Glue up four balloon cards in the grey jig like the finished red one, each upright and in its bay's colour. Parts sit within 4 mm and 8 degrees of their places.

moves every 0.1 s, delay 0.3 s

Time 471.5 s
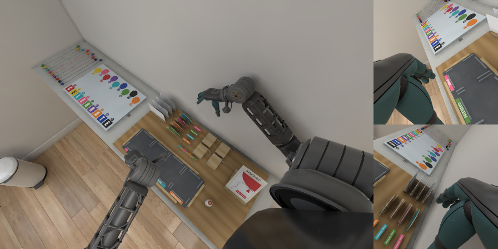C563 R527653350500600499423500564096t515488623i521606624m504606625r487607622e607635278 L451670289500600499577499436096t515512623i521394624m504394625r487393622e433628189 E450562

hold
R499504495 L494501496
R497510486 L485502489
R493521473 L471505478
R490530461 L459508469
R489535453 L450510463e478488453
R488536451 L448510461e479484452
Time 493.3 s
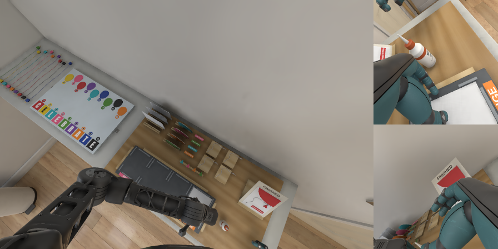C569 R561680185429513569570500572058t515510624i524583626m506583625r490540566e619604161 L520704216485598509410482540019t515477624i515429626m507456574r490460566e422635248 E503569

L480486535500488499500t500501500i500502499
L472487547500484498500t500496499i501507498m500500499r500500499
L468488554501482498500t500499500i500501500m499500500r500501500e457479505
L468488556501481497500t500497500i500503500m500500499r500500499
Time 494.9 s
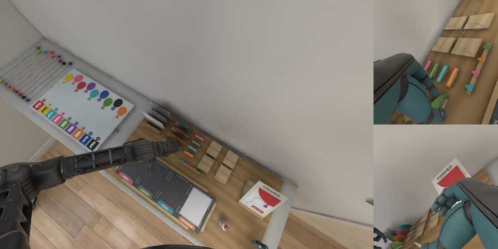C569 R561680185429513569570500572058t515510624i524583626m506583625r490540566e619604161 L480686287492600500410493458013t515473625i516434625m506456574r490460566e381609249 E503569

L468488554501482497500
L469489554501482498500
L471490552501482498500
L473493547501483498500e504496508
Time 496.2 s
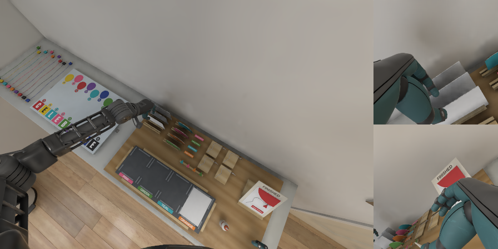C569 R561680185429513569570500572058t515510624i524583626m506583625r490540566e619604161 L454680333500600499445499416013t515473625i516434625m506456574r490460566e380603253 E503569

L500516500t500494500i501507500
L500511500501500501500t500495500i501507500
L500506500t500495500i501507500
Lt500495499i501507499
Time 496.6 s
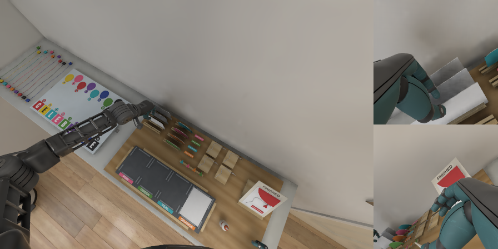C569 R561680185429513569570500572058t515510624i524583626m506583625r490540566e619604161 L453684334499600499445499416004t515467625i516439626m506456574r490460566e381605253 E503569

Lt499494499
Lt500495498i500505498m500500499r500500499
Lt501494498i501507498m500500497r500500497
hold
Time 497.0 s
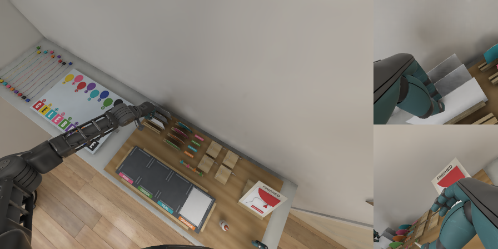C569 R561680185429513569570500572058t515510624i524583626m506583625r490540566e619604161 L453686334499600500445499416000t515461625i517447626m506456574r490460566e382606253 E503569

Lm500500497r500500497
Lm500500497r500500497
Lt500494498m500500497
hold
Lm500500497r500499498
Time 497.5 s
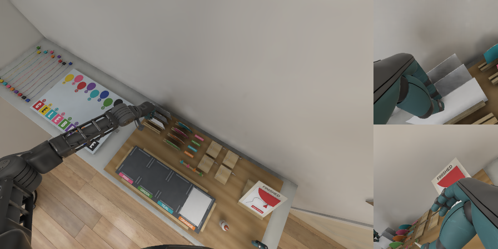C569 R561680185429513569570500572058t515510624i524583626m506583625r490540566e619604161 L453686334499600500445499416000t516460624i517448626m506456571r490460563e382606253 E503569

hold
L500498500
L500488498
L499477492
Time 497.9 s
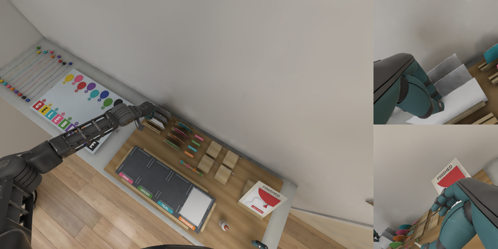C569 R561680185429513569570500572058t515510624i524583626m506583625r490540566e619604161 L453686334499600500445499416000t515460624i517448626m506456567r490459560e382606253 E503569

L498475472499503501500
L500480452499507503500
L508490441498514507500
L517497443497519510500
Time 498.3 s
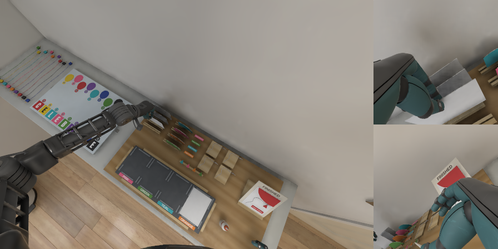C569 R561680185429513569570500572058t515510624i524583626m506583625r490540566e619604161 L453679329498600499444499417000t515460624i517448626m506456566r490459559e377603250 E503569

L523502447497523512500e500497503
L526504448497525513500
L527504449497526514500
L527504449496526514500
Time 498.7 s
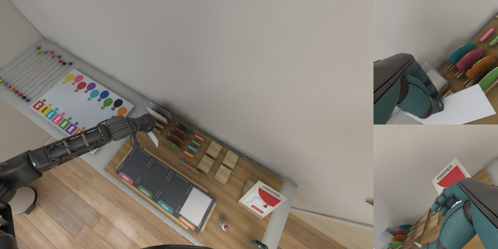C569 R561680185429513569570500572058t515510624i524583626m506583625r490540566e619604161 L457677309488599498430490430000t515460624i517448626m506456566r490459559e373600245 E503569

L526504449496526514500
L526504450496525514500
L526504449496525514500
L526505449496525513500t502495499r500499500e531518520
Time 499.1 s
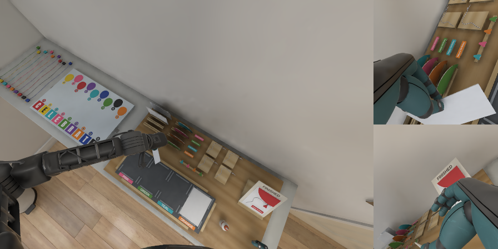C569 R561680185429513569570500572058t515510624i524583626m506583625r490540566e619604161 L466678288469595503413472460000t515460624i517448626m506456566r490459559e376602249 E503569

L526505448497526513500
L526505448497526514500
L526505448497525514500
L525506449496525514500
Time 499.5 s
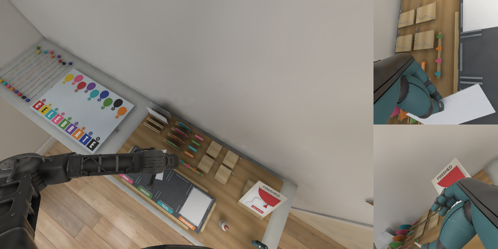C569 R561680185429513569570500572058t515510624i524583626m506583625r490540566e619604161 L476680267454588512411454494000t515460624i517448626m506456566r490458559e386609255 E503569

L523508451496524513500
L521511456497521511500
L515515469498515508500
L508517482499508505500
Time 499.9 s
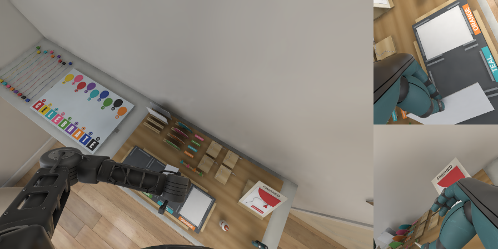C569 R561680185429513569570500572058t515510624i524583626m506583625r490540566e619604161 L485681247445578528426438526000t516460625i517448626m506456566r490458559e405618262 E503569

L502512494499503502500
L500505498
hold
hold
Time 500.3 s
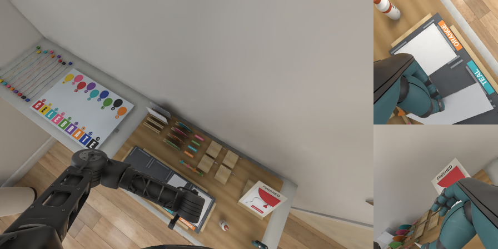C569 R561680185429513569570500572058t515510624i524583626m506583625r490540566e619604161 L490687236443573537439432540000t516460625i517448626m506456566r490458559e421625262 E503569

L500503500502497497500
L499507501504494495500
L498509501505492494500
L498509502504493494500
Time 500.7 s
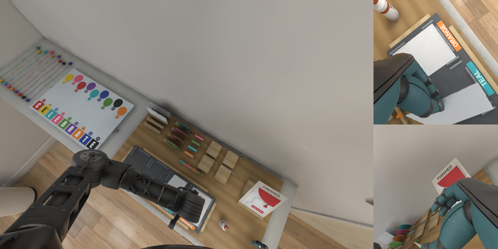C569 R561680185429513569570500572058t515510624i524583626m506583625r490540566e619604161 L490688236443574537439432541000t516460625i517448626m506456566r490458559e421625261 E503569

L497507502503495496500
L496505502e494497501
L498502501501499499500
L499501501
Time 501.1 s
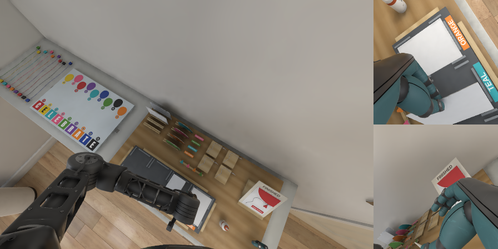C569 R561680185429513569570500572058t515510624i524583626m506583625r490540566e619604161 L490691237446576536430436530000t516460625i517448626m506456566r490458559e418626259 E503569

hold
hold
L498502501498500497500t501496498i500504498
L498503500495500493500t500499500i500501500
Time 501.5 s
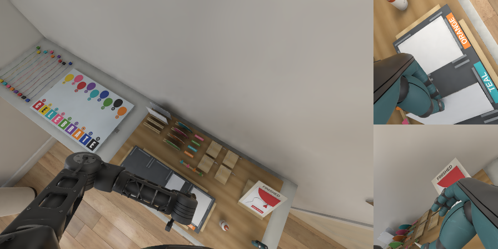C569 R561680185429513569570500572058t515510624i524583626m506583625r490540566e619604161 L489692237446576536428436528000t516460625i517448626m506456566r490458559e416625259 E503569

L499508499493500490500t500501500i500499500
L501513498492500487500t500504500i500497500
L503517497491500485500t500505500i500496500
L501518498490501484500t500516499i498481499m500500504r500501503
L500519499490501484500t501518499i498475498m500500506r500501505
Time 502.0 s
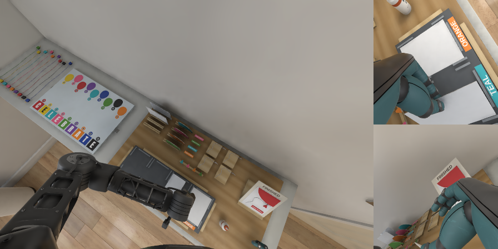C569 R561680185429513569570500572058t515510624i524583626m506583625r490540566e619604161 L489694236452582531424444532000t515460625i517446626m506456566r490458559e411624259 E503569

L501518499491500485500t500512500i498482497m500500506r500501505
L502515499492500488500t500502500i500496499m500501503
L502512499494500491500i500504501m500500502r500500502
L503508499497500494500t500497500
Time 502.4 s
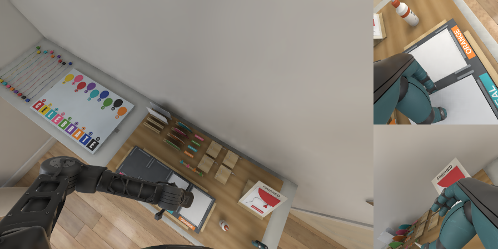C569 R561680185429513569570500572058t515510624i524583626m506583625r490540566e619604161 L491701235471594519414465538016t515475624i516432626m506456570r490459562e401622255 E503569

L504503497498500497500
L504496497i500501500m500500501
L502492499
L500493500
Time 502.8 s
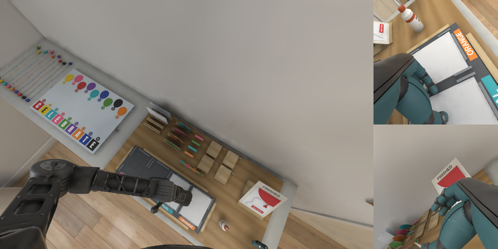C569 R561680185429513569570500572058t515510624i524583626m506583625r490540566e619604161 L492706234484598511411481540020t515478624i515429625m506457573r490459565e397621253 E503569

hold
hold
hold
L498495509500497499500t500499500i500502500
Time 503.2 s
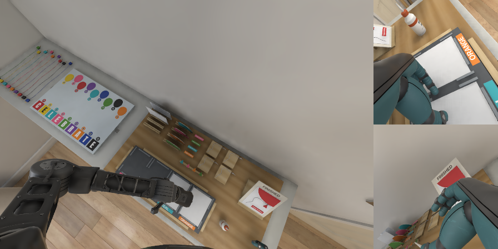C569 R561680185429513569570500572058t515510624i524583626m506583625r490540566e619604161 L493704233485598510410482541019t515477624i515430625m506457574r490459566e397620254 E503569

L494489519500493498500t500495499i500506499m500500498r500500498
L488486536500487498500t500499500i500502500m500499500r500501500
L483486547500482498500t500495499i500505499m500500499r500500499
L481486555501479498500t500501500i500501500m500500501r500500501
L481486555501479497500t500496499i500505499m500500499r500500499
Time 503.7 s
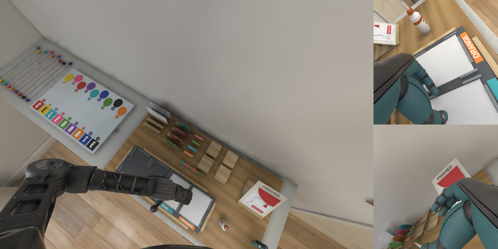C569 R561680185429513569570500572058t515510624i524583626m506583625r490540566e619604161 L492702237485598510409483537016t515475624i515432625m507457574r490459565e395618254 E503569

L481486555500479497500t500501500i500499500m500500501r500500501e482481499
L481486555500479497500t500497500i500503500m500500499r500500499e485482500
L481486556501479497500t500501501i500499501m500500501r500500501
L481487555501479497500t500497500i500504500m500500499r500500499
